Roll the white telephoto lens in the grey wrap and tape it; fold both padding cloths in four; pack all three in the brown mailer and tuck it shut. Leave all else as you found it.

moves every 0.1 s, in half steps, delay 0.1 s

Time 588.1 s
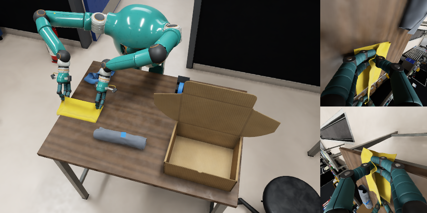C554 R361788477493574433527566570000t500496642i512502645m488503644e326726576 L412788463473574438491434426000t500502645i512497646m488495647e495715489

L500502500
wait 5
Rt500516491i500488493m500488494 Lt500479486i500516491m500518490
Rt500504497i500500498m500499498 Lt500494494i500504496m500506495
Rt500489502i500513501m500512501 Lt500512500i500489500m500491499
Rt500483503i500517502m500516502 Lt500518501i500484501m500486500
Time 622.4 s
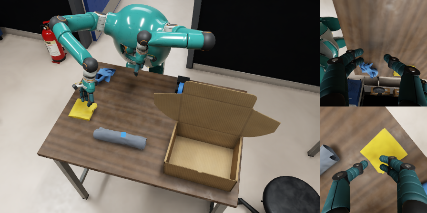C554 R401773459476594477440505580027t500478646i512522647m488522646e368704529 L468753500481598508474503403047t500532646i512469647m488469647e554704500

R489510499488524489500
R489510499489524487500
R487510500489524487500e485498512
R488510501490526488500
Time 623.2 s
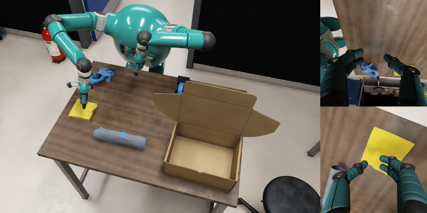C554 R396778458484594469479527594027t500478646i512522647m488522646e361705533 L468753500481598508474503403047t500532646i512469647m488469647e554704500

R490516497491526486500
R490516497491524486500
R490516497491524486500
R492516498492522489500
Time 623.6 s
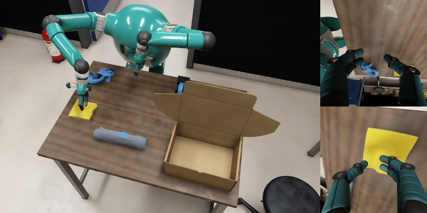C554 R394781458487593466498534594027t500478646i512522647m488522646e357707535 L468753500481598508474503403047t500532646i512469647m488469647e554704500

R494516499494520490500
R494512499496516491500
R494510499496512494500
R496508500497510496500
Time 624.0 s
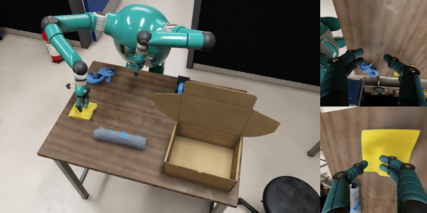C554 R392784458490593464516538591027t500478646i512522647m488522646e355709536 L468753500481598508474503403047t500532646i512469647m488469647e554704500

R498506499497508496500
hold
R500502500
R500500500
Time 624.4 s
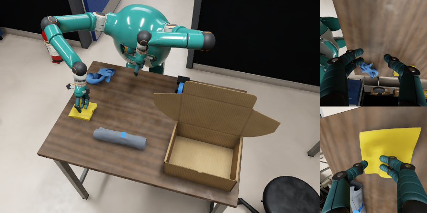C554 R392785457490592462523539589027t500478646i512522647m488522646e354710536 L468753500481598508474503403047t500532646i512469647m488469647e554704500

hold
R500500500
R500506500
R500512500
R500516500
R500516500
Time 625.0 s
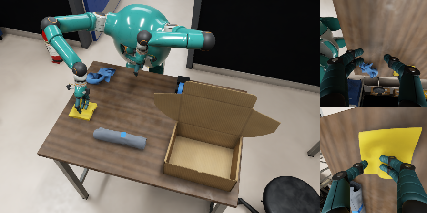C554 R392787457490592462523539589027t500478646i512522647m488522646e354710536 L468753500481598508474503403047t500532646i512469647m488469647e554704500

R500514500
R500512500
R500508500
R500506500
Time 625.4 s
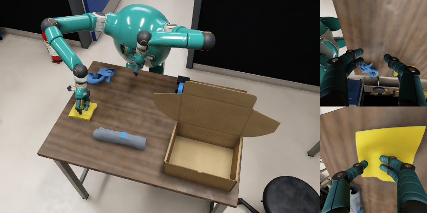C554 R392789457490592462523539589027t500478646i512522647m488522646e354711535 L468753500481598508474503403047t500532646i512469647m488469647e554704500

hold
R498504499
R494504495m500501501
R490504488i500501501
R484504483
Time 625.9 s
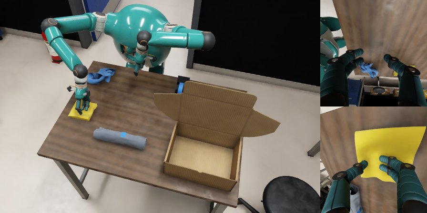C554 R392790457490592462523539589026t500478646i512521646m488521646e354712535 L468753500481598508474503403047t500532646i512469647m488469647e554704500

R478504477
R476504472m500502501
R474504468
R471504469i500502501
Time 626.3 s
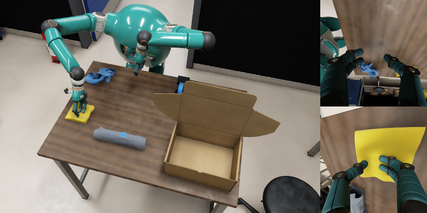C554 R388790453490592462523539589025t500478646i512520646m488520646e354713534 L468753500481598508474503403047t500532646i512469647m488469647e554704500

R471504469
R472504467
R472504467
R471504469i500502501m500502502
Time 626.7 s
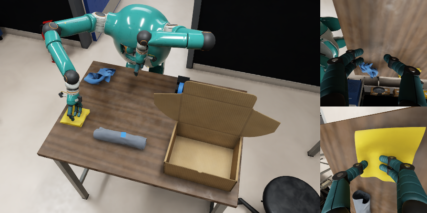C554 R382790446490592462523539589026t500478646i512521647m488521646e355716532 L468753500481598508474503403047t500532646i512469647m488469647e554704500

R471504469
R472504467m500503501
R472506467
R471506469
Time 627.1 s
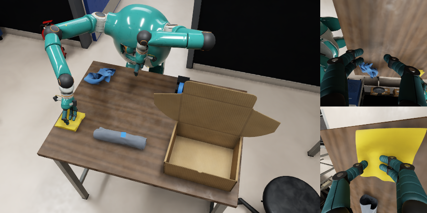C554 R377789441490592462523539589026t500478646i512521647m488521647e357719529 L468753500481598508474503403047t500532646i512469647m488469647e554704500

R471504469
R472506467i500501500
R471506469
R471504469
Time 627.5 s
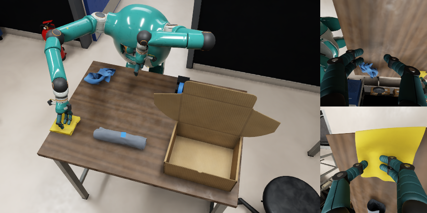C554 R372789434490592463523539589027t500478646i512521647m488522647e359723526 L468753500481598508474503403047t500532646i512469647m488469647e554704500

R471504469
R474504468
R475504474
R481504479m500502500
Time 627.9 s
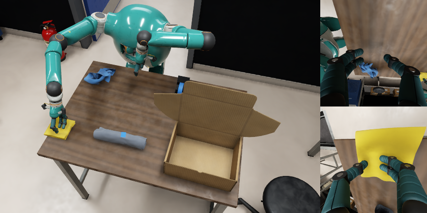C554 R365790427490592463523539589027t500478646i512522647m488522647e363728522 L468753500481598508474503403047t500532646i512469647m488469647e554704500

R488504485
R493504492
hold
Rm500501501
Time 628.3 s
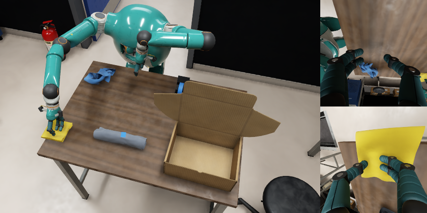C554 R363790424490592463523539589027t500478646i512522647m488522646e366730520 L468753500481598508474503403047t500532646i512469647m488469647e554704500

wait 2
R498494499
R497480501 L497502501
R498464504498500499500i500500499 L495502502
R502454510i500499500m500499500 L495500502
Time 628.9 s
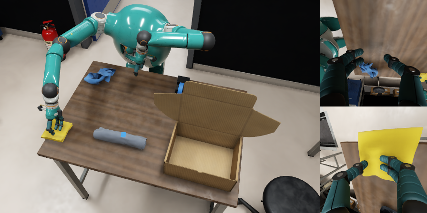C554 R362788424490592463523539589027t500478646i512522647m488522647e366729520 L468753500481598508474503403047t500532646i512469647m488469647e554704500

R505452516503500499500m500499499 L492500503
R506454523505500498500 L489502503
R513454540508500497500 L485502503501500498500
R517452563511500497500 L480502503
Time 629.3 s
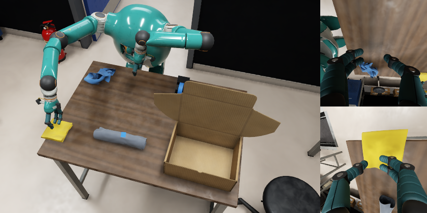C554 R364777428491593464523537590026t500478646i512521647m488521646e364723523 L466753501481598508474503403047t500532646i512469647m488469647e552704500

R522454579513500497500 L478502504501500498500
R528460591513500497500 L478502504501500498500
R531466597513500496500 L479502502500500496500
R530470599513500496500t500499500i500501500e464462558 L478502504
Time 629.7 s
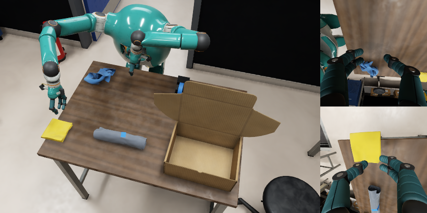C554 R369768446493596472524529593026t500478646i512521647m488521646e355714533 L461754502482598509474505403047t500532646i512469647m488469647e547703497

R528474598513500496500 L476502503e472488497
R530478594513500496500t500496500i500504500m500503500 L478502504501500498500
R528480591515500497500 L478502504
R527480588516500495500t500497500m500504500 L478504504501500498500
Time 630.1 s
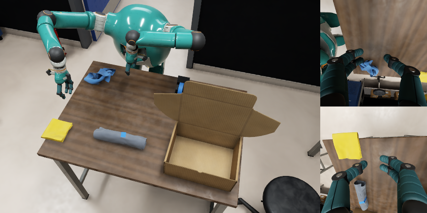C554 R375762467495598480524520595030t500476646i512523647m488523646e348707545 L456754503485598510474505404047t500532646i512469647m488469647e541701496

R525482587516500495500t500496500i500504500m500504500 L479504502
R527484588516500495500m500504500 L480502503499500497500
R527486588515500497500t500495500i500505500m500505500e485486537 L479502505
R525488587515500497500t500497500 L478502504501500498500
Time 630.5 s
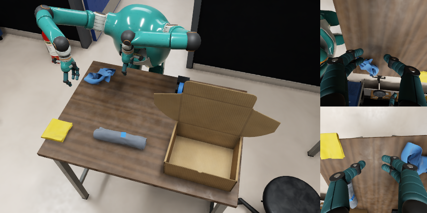C554 R380759484498599490525510596037t500472646i512527647m488526646e343705553 L452755503486599510474506404047t500532646i512469647m488469647e535700495

R523490582515500497500t500496500i500505500m500505500 L480502503501500498500
R522494572513500496500t500497500 L483504502
R517496558511500497500t500496500i500504500m500504500 L486502502
R514498548508500497500m500503500e488510514 L488500501501500498500
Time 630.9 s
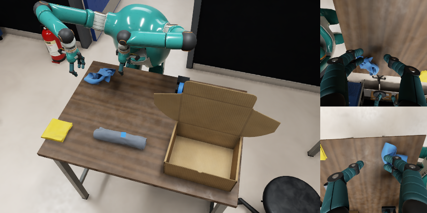C554 R386757503501600500525499597047t500468646i512532647m488532646e340703561 L448755504487599510474506404047t500532646i512469647m488469647e530699494

R511498535507500499500t500497500e491510509 L491500500
R508500524505500498500 L493502501
R503500513t500499500
hold
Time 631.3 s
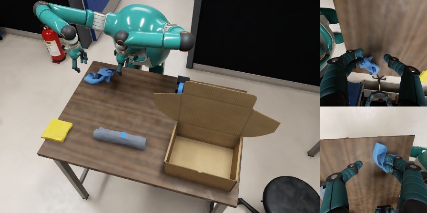C554 R388757510502600504525495597052t500465646i512534647m488534646e338705563 L446756504488599510474507404047t500532646i512469647m488469647e528700494

R500500500
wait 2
L502500501502498501500
L502500501503494504500
L499502502504490505500
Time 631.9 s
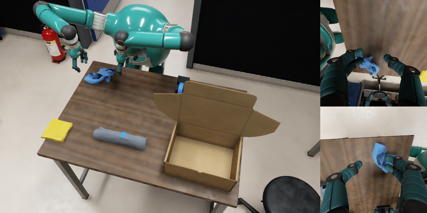C554 R388756511502600505525495597052t500465646i512534647m488534646e338705563 L446755504488599510474507404047t500532646i512468647m488469647e528700494

L499502502504488506500t500499500i500501500m500501500
L501504503505484507500
L501504503509482509500
L500506504511478510500
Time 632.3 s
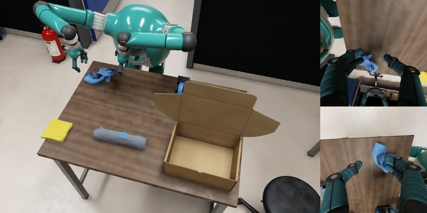C554 R388757511502600505525495597052t500465646i512534647m488534646e338705563 L446756505483598512482509402046t500532646i512469647m488469647e531700494

L499506506510476512500t500499500i500502500m500501500
L497508505511474513500
L497510505511474513500
L499510506511474513500t500499500m500501500
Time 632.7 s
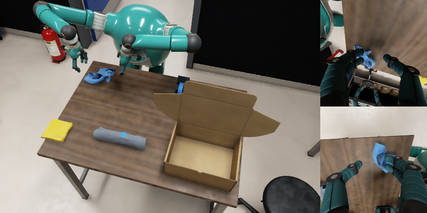C554 R388757511502600505525495597052t500465646i512534647m488534646e338705563 L446757506473595515497515401044t500531646i512470647m488470647e537703494

L499508506511474513500i500502500e529502508
L497510505511474513500t500498500i500501500m500502500
L496510507511474513500t500499500i500502500
L496512507512474511500t500498500
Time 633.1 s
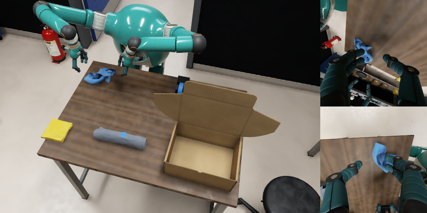C554 R388756511502600505525495597052t500465646i512534647m488534646e338705564 L445759507461590517515524404042t500531646i512471647m488470647e543704495

L496510507514476512500m500501500
L496512507519480512500m500501500
L495512506521482511500i500501500
L493514505521482511500t500499500m500501500
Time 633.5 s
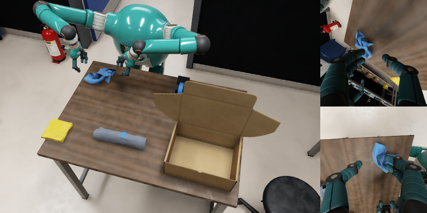C554 R388757511502600505525495597052t500465646i512534647m488534646e338705563 L443761509449584519530538413039t500529646i512473647m488472647e548707496

L495514506521482511500i500502500m500501500
L494516508524480510500t500499500i500501500m500502500
L492516507524480510500i500501500
L491516509521482511500t500499500
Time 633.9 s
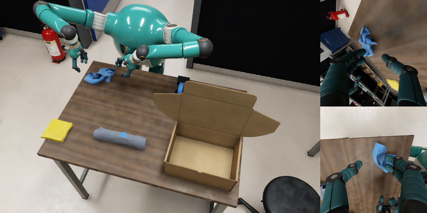C554 R388756511502600505525495597052t500465646i512534647m488534646e338705563 L442764510439576524538554425037t500528646i512474647m488473647e552711495

L491516509521482511500i500501500m500501500
L491518509521482511500t500499500
L491518509521482511500i500501500m500501500
L491518509523482512500t500499500
